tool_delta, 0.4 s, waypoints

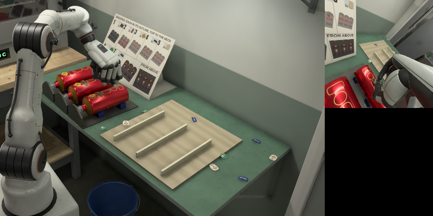R -182 817 1411, -5 100 -3, 92 4 -39, 3, tips 25 47 155, 26 80 157, 9 63 92, -14 60 82, -31 58 74. Base. Camera 949, 4 55 84, 100 -7 0

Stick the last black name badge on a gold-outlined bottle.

R531387490502499454497t501504498i501496498m500500502r500500500l501499501
